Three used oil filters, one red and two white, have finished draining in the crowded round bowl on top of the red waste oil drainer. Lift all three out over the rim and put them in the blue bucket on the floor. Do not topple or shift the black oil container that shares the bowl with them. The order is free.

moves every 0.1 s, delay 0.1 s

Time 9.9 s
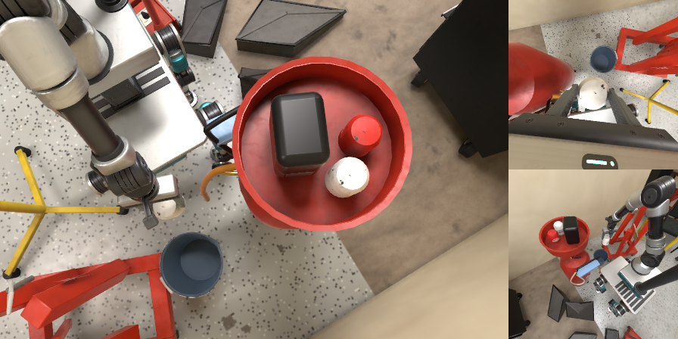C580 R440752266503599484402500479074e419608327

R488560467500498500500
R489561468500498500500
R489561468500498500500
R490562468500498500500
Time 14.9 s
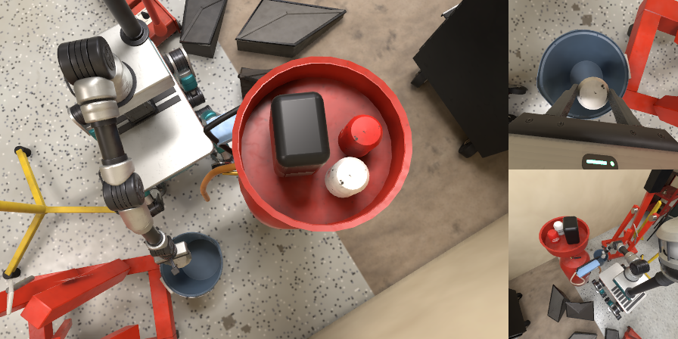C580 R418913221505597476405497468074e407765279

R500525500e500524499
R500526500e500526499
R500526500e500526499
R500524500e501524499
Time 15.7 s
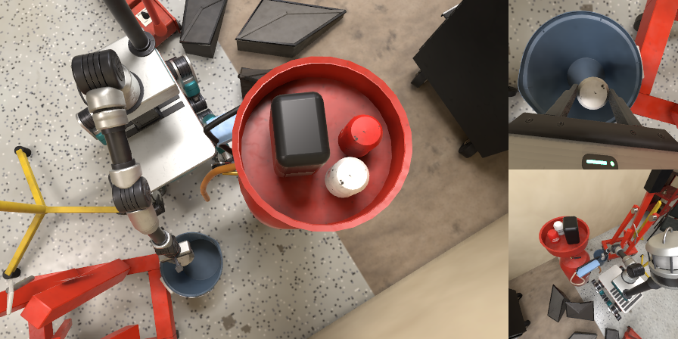C580 R418929221505597476405497468074e407781278

hold
hold
hold
R498508499498501500500
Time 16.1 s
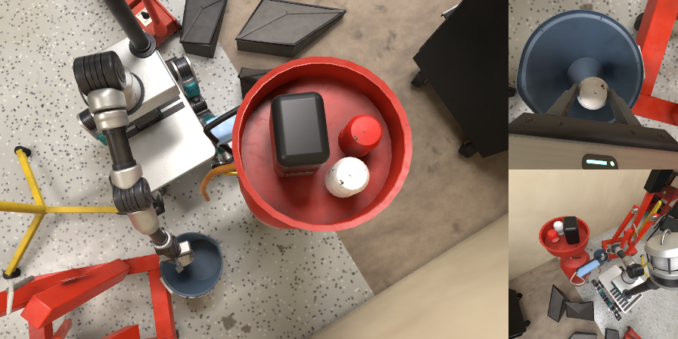C580 R418930221505597476405497468074e407783278

R495517497496502499500
R492527496494504498500
R491532495493504498500
R493532496
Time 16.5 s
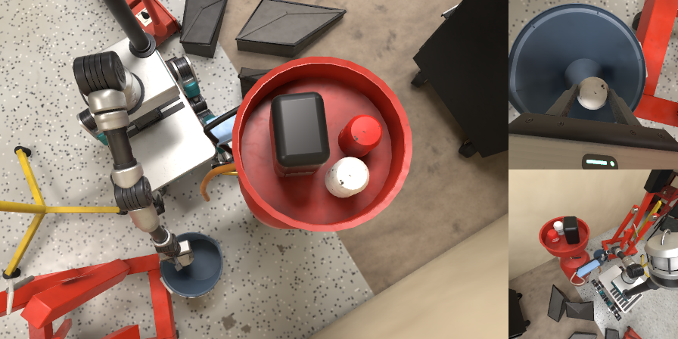C580 R417935220505596473405497470074e405788280

R496528498497502499500
R499517499
R500508500499501500512
hold
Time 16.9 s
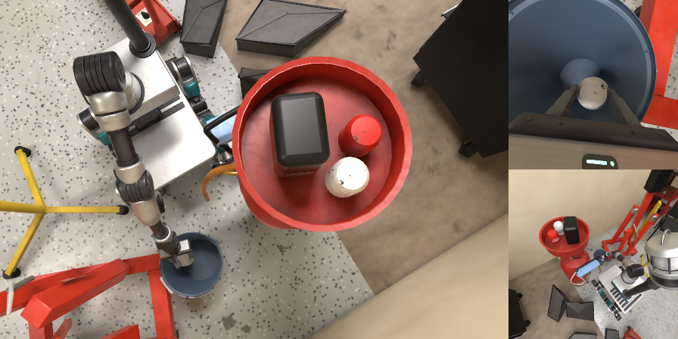C580 R415945219506595469404497473074e403802287

hold
R500501501
hold
hold
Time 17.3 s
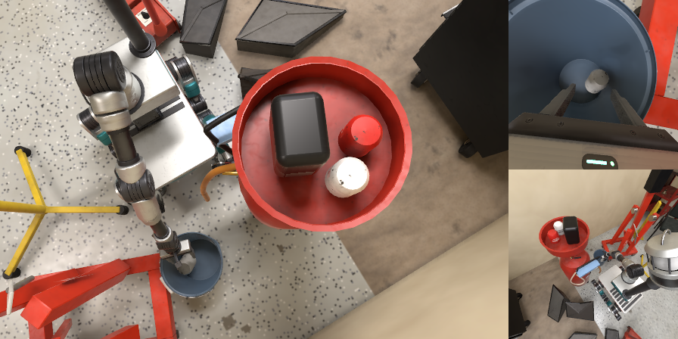C580 R415945219505595468404497473086e404802287

hold
hold
hold
R500498500
R500494500e497495500
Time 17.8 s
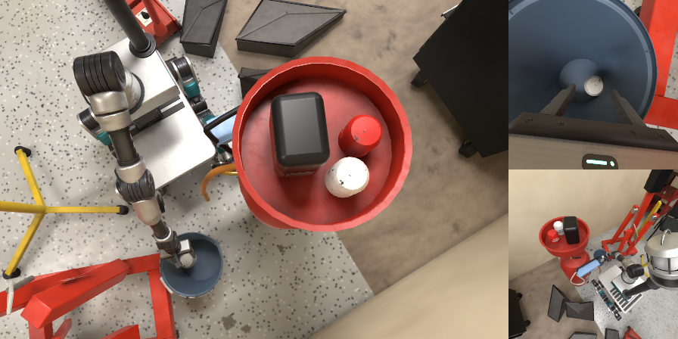C580 R415945219505595468404497473086e404803287

R500489500e497490500
R500484500e497485501
R500480500e499481501
R500475500e500474499
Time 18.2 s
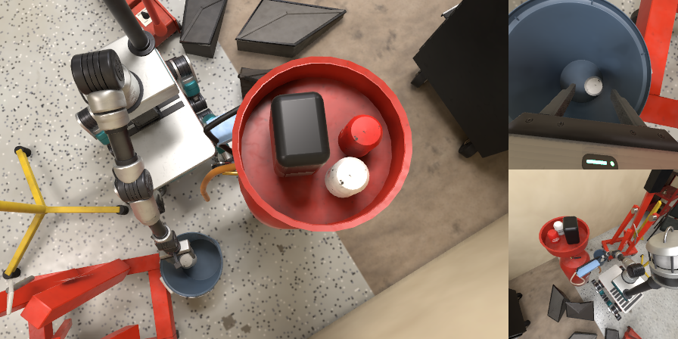C580 R415941219505595468404497473086e403799287

R500470500e501468496
R500468500e501464494
R500470500e501467496
R500473500e500472499
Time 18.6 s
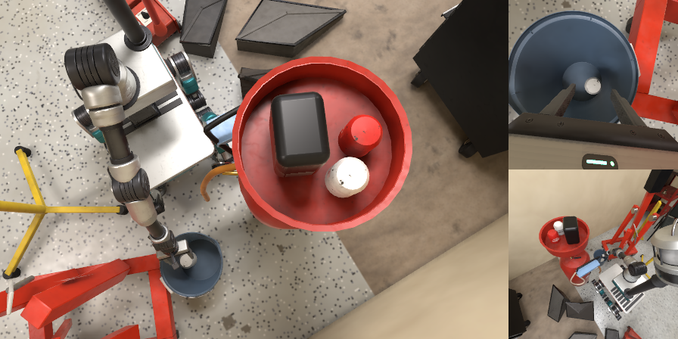C580 R415931219505595468404497473086e403789286

R499475501e500475501
R500473500e500473500
R500473500e500474500
R500473500e500473500
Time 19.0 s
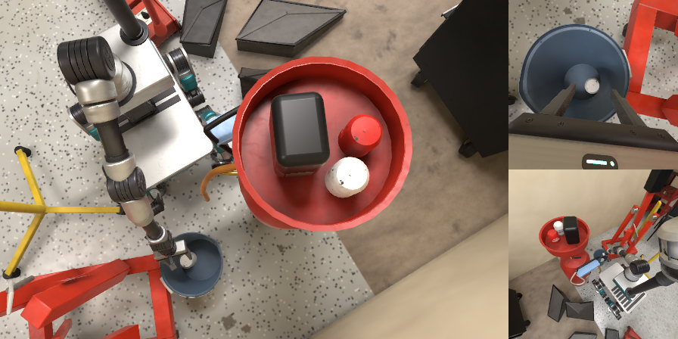C580 R415921219505595468404497474086e403779285

R500473500e500473500
R500474500e500474500
R500475500e500475501
R500474500e500474500
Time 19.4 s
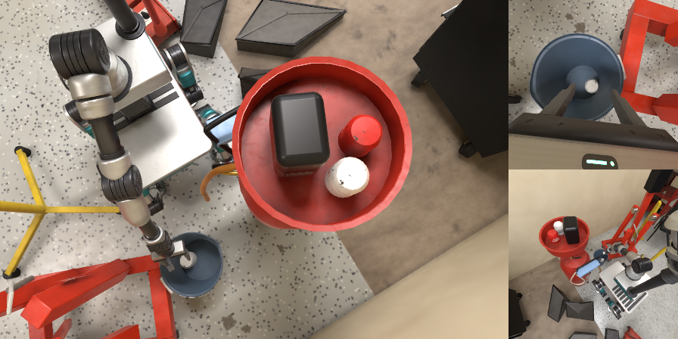C580 R415912219505595468404497473086e403770285

R500474500e500474500
R500474500e500475500
R500474500e500474500
R500475500e500475501
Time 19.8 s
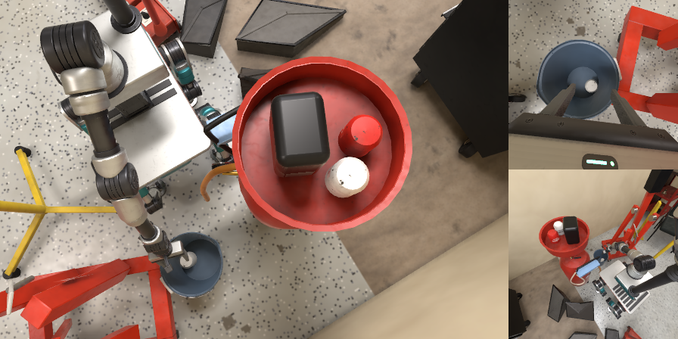C580 R415904219505595468404497473086e403761285

R500474500e500473499
R500475500e500475500
R500475500e500476501
R500474500e500474501
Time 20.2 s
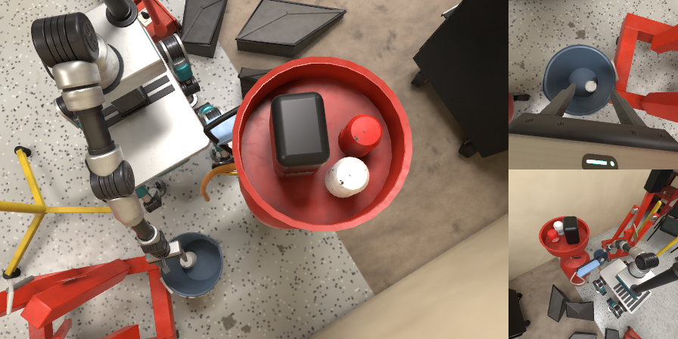C580 R415894219505595468404497473086e403752285

R500474500e500474501
R500474500e500474500
R500474500e500474500
R500475500e500475500
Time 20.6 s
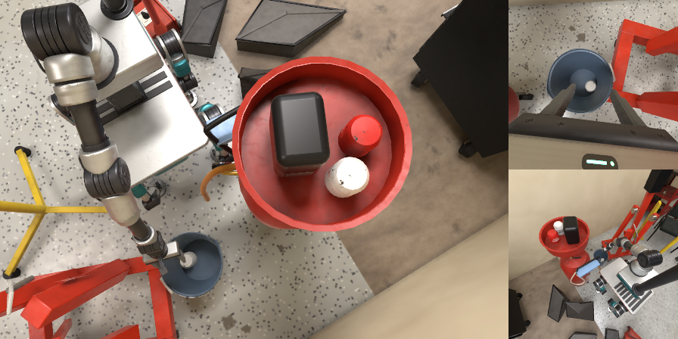C580 R415885219505595468404497473086e403743285

R500475500e500475500
R500475500e500475500
R500474500e500474500
R500476500e499477502
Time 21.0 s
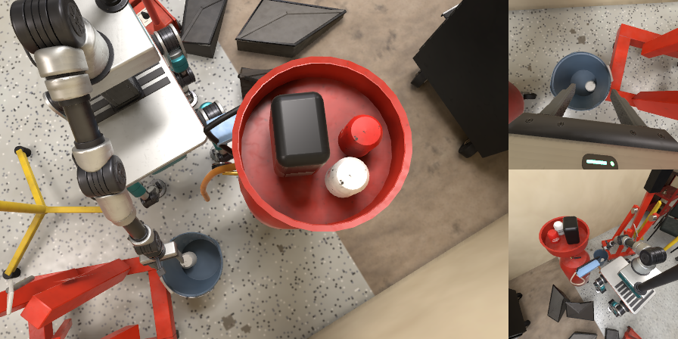C580 R415877219505595468404497473086e403735285

R500479500e499483505
R500485501e499489507
R500489500e499492505
Re500496502
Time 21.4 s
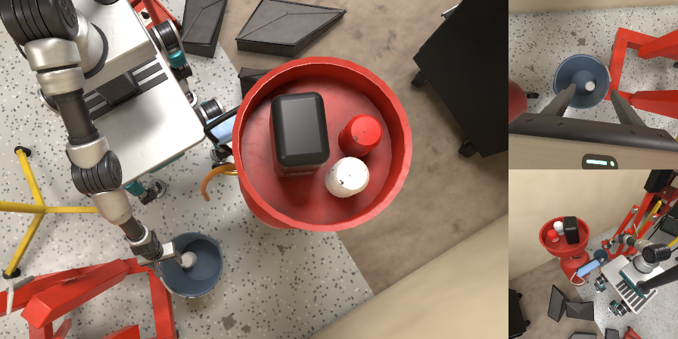C580 R415870219505595468404497474086e403728287

hold
hold
hold
R503490499501498500516
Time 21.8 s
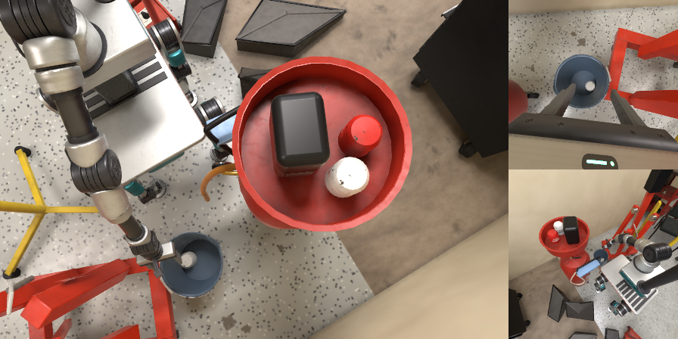C580 R415869219505595468404497473086e403727287

R506480498502497500500
R511463497504495501500
R515450499505493501500
R518439502506491502500
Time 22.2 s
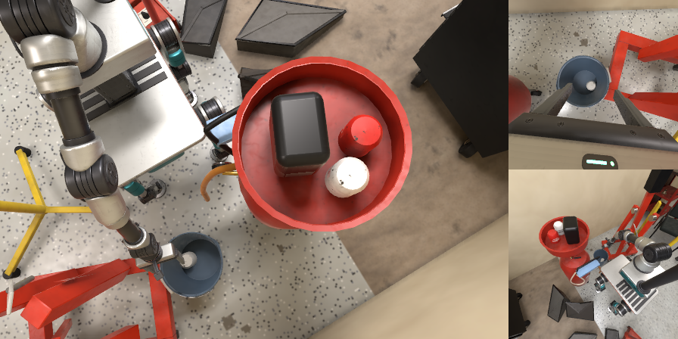C580 R417862218506595471405497470102e404720283

R519434505506490501500
R519432507505490501500
R518432509504490501500
R518432511504490501500
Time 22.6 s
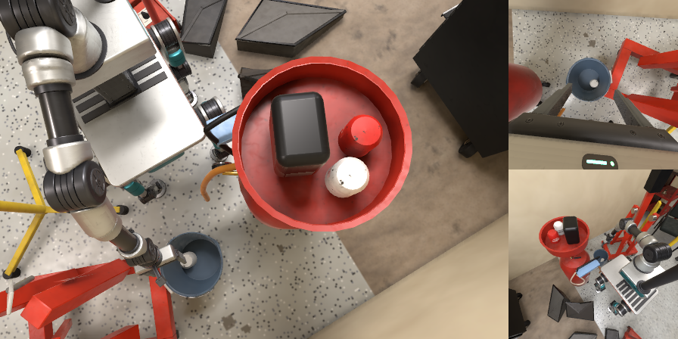C580 R423839220508597477409498459102e407694274

R518433512504490501500
R518433513504491500500
R518433514504491500500
R519433514504491500500
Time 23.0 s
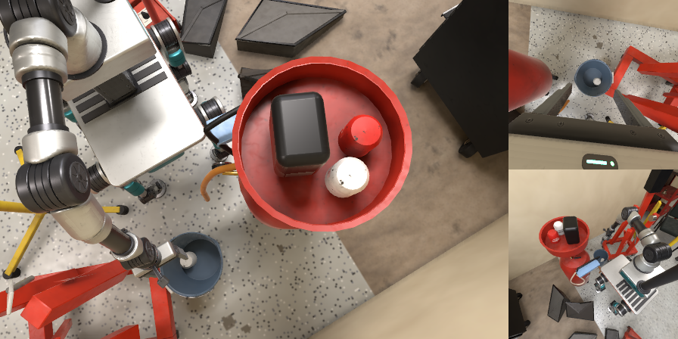C580 R430816224510598481414499449102e409670273

R519433515503490500500
R519433515503490500500
R519433516503490500500
R519434516503490500500
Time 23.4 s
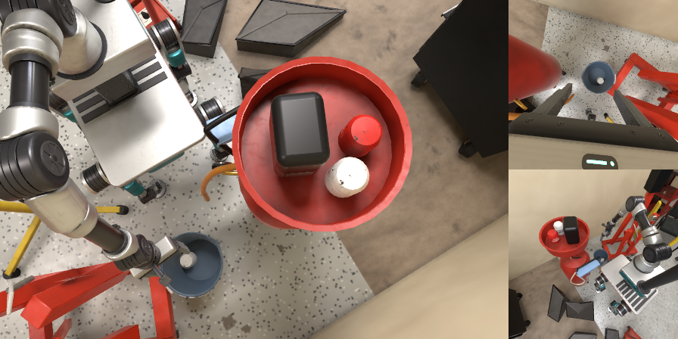C580 R436793229512598486421500439102e409649277

R519434517503490500500
R519435517502490499500
R520435518502490499500e495454528
R520435518502491499500
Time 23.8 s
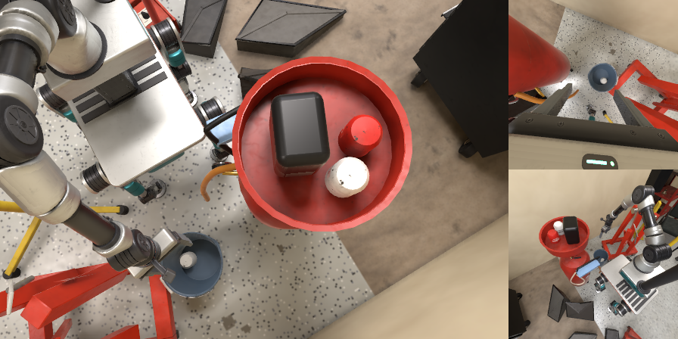C580 R443770234513599489428502430102e407631285

R522435518502490499500
R522435518502490499500
R522436519502490499500
R522436519502490499500
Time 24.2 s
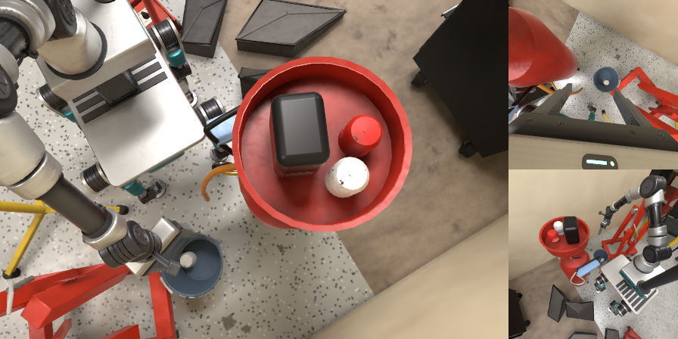C580 R449751240515598492436504423102e405616296

R523437519502490499500
R524437520502490499500
R525437520501490499500
R526438521501490498500
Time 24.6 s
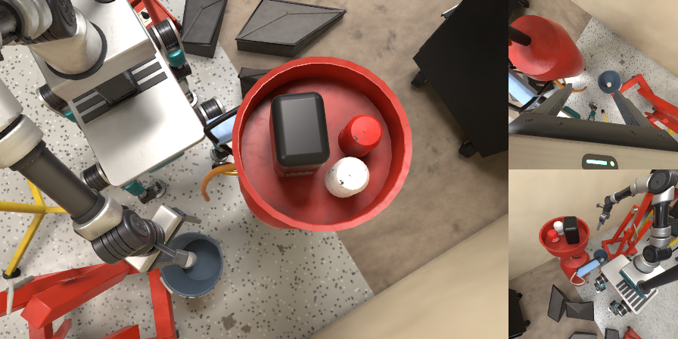C580 R457729246517598496445506416102e403606306

R527439522501489498500
R529440522501489498500
R530440522501489498500
R532441523501490498500
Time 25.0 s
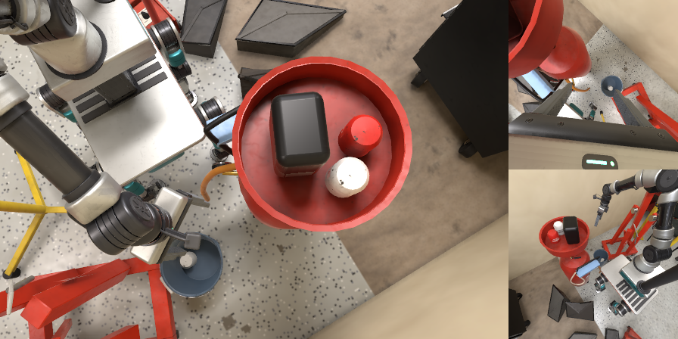C580 R468705254520598499458507410102e402599316

R533442524501489498500
R535444525501489498500
R537446526501489498500
R539448526500489498500
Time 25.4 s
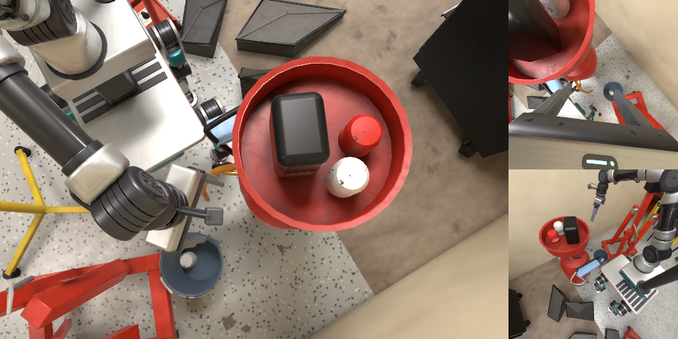C580 R479685263522598502470509405102e403596322

R542450527500488498500
R546453528500488498500
R548457529500488497500
R551463530499488497500
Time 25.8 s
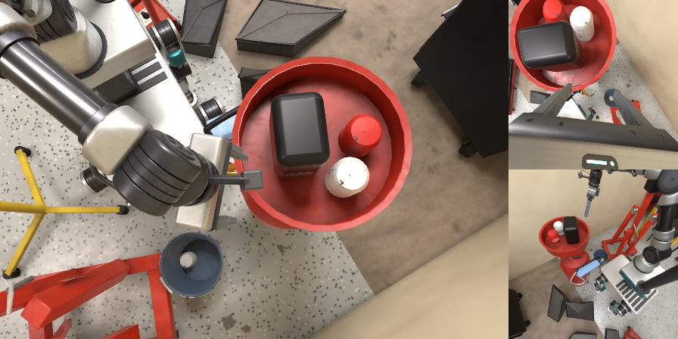C580 R494667272524597505484509402102e408596324

R554468530499488497500
R558474531499487497500
R560481531499487497500
R562489531498486497500
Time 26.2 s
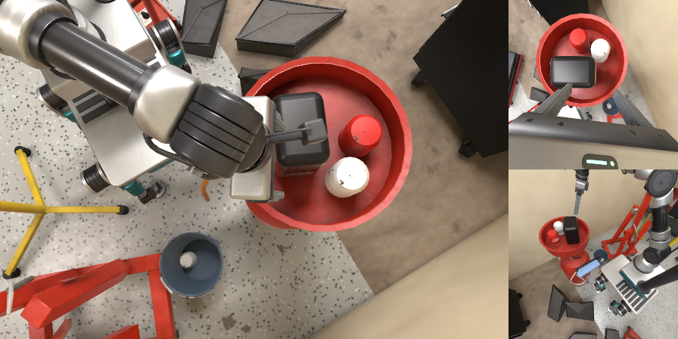C580 R513656282526596508499508400102e418600321

R562496531498486498500
R562507530497486498500
R561518529497486498500
R555531526497485498500
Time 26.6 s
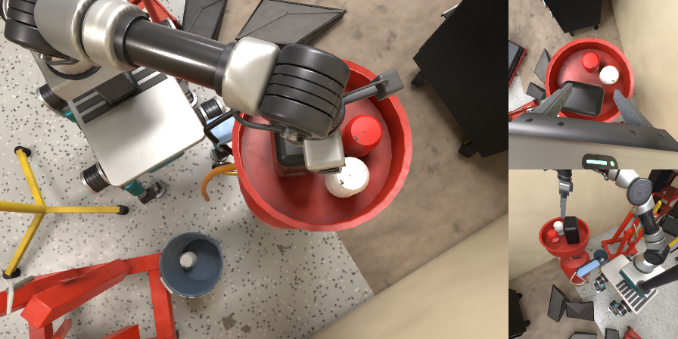C580 R534656292526596510516506401102e436611320

R548542522497485498500
R538551515497485499500
R529554510497486500500
R520546505497488500500
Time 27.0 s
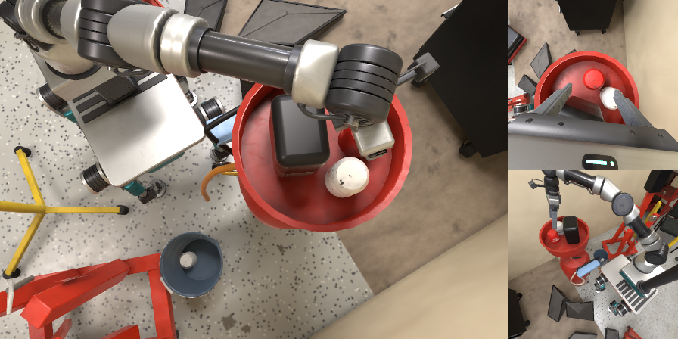C580 R550670299525596511533502406102e451624322

R513535502498491501500
R506520500
R502510500
hold
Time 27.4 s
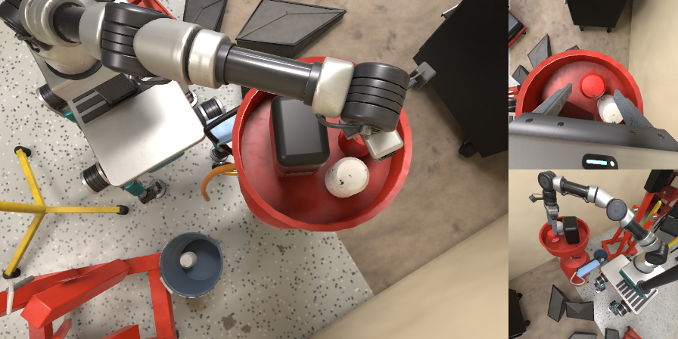C580 R554682300523597511543500410102e457631322

hold
hold
hold
R502505501
R504512503
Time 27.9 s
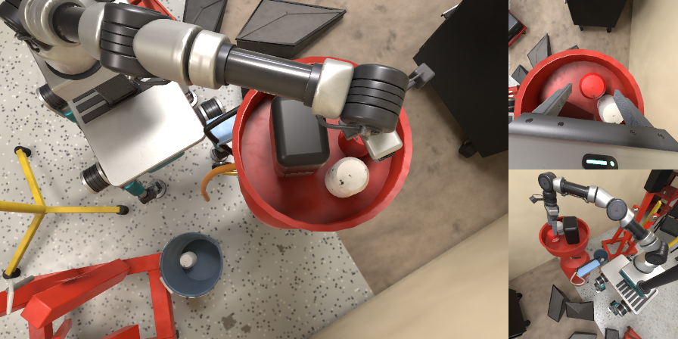C580 R554682300523597511543500409102e456631321

R505521504
R506525505
R505524504
R505520503
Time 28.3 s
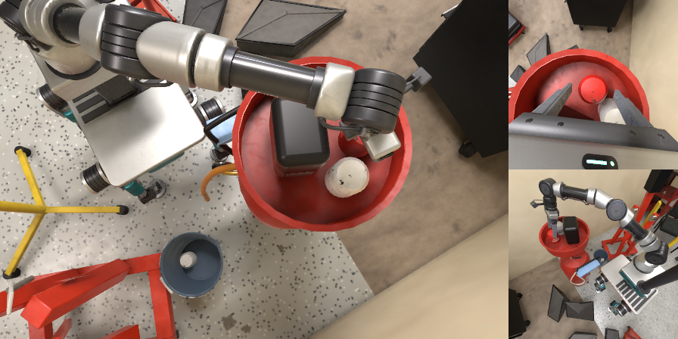C580 R556689302523597511542500409102e457631321

R503512501
hold
hold
R500500500500500500460
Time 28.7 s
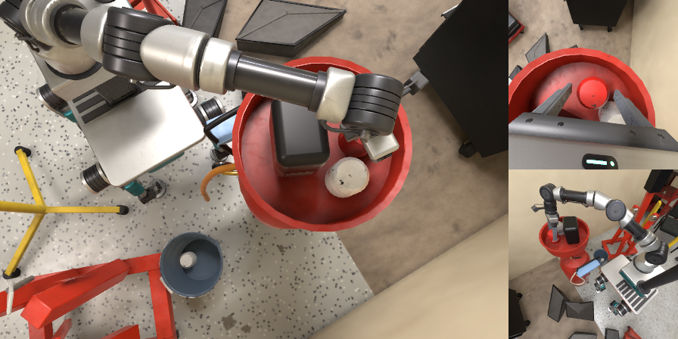C580 R557693302523597511542500409102e457632320

R500500500500500500460
R500501500500500500460
R500500500500500500477
hold
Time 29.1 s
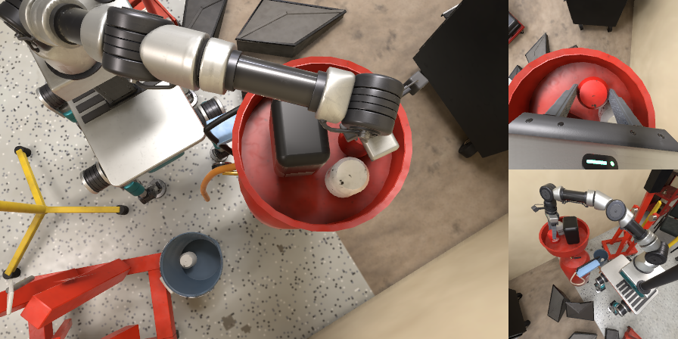C580 R557693302523597511542500409075e457632320

hold
R501491502500501499500
R501480504499503498500
R502460505498506496500
R502445503498508494500
R501436493498511492500
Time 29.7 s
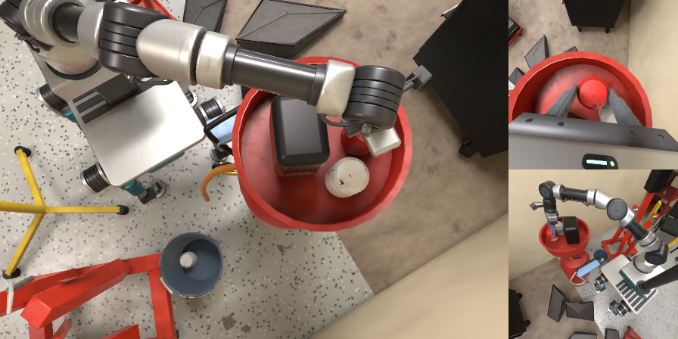C580 R557688303525596510540499408075e456629322

R499435480498513491500
R494443463497515491500
R489454450497516492500
R483468440498516493500
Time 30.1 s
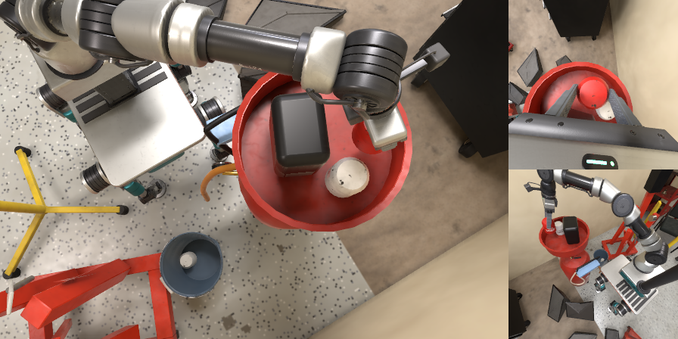C580 R557667298535594503526493404075e452622324

R478478435499516494500
R474487434500515495500
R471494435500514497500
R469500436500513498500e479501477
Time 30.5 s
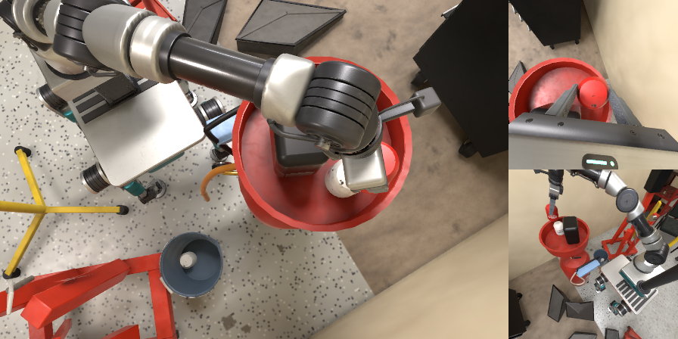C580 R550658277542591494506490401075e445620319

R466506437500513498500
R463512440501514498500
R462517443502514499500
R461523447502514500500
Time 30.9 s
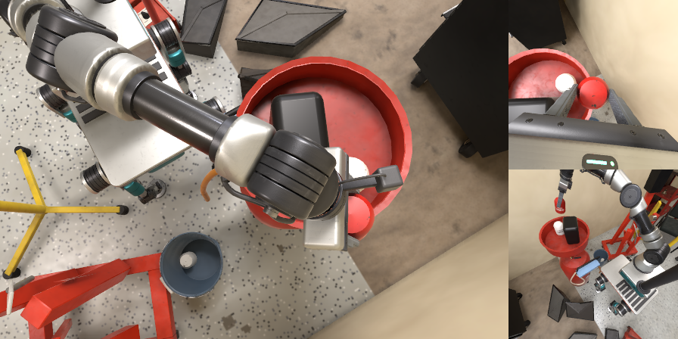C580 R539659255543590487490491401075e438619311

R460530450503513500500
R459537455503513500500
R459542461503513500500
R461547467503513501500
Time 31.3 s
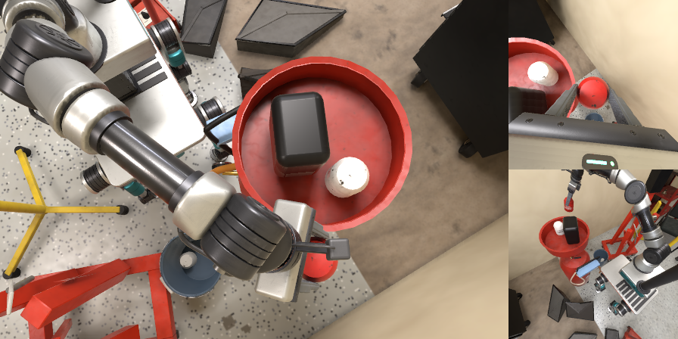C580 R525669237541590484474494404075e429618305

R461551472503513501500
R461554476503512501500
R462556480503512501500
R464557484503511501500
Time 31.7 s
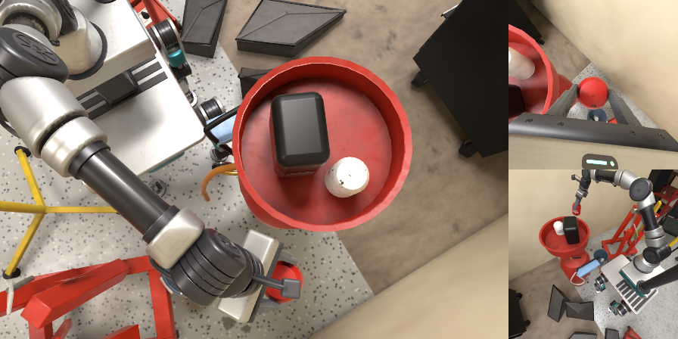C580 R512687227537591481460498408075e422617301

R464559486503511501500
R465560488503511501500
R465561489503511502500
R467561491503511502500
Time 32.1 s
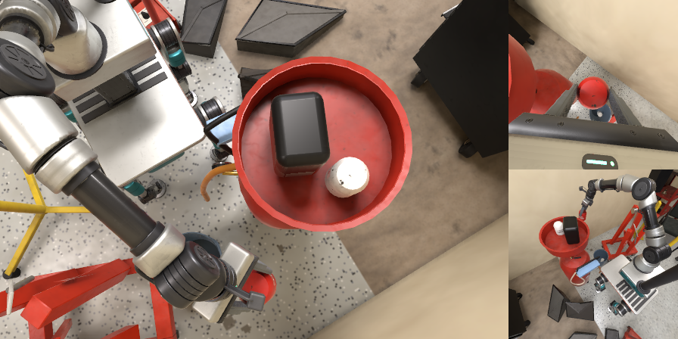C580 R499707222534592480448500415075e417618298

R467562493503511502500
R467562495503510501500
R468562496503510501500
R468562497502510501500
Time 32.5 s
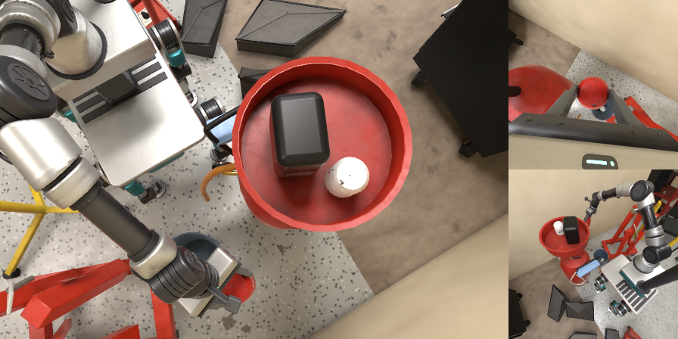C580 R488729219529593479437502422075e416622294

R469563497502510502500
R469563499502510502500
R469563500503510502500
R469563500502510501500
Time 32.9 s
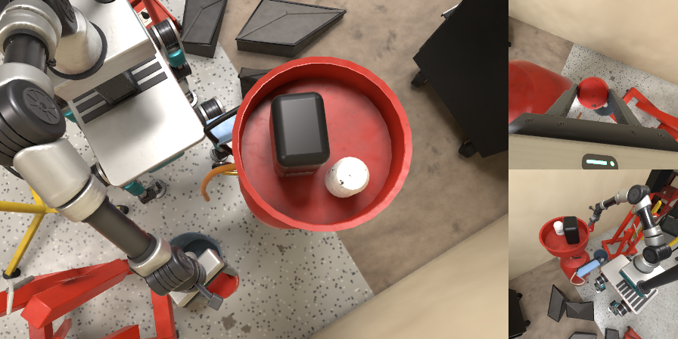C580 R477751218525594478429503430075e416630289

R470563501502510501500
R470564501502510501500
R471564502502510502500
R471564503502509502500
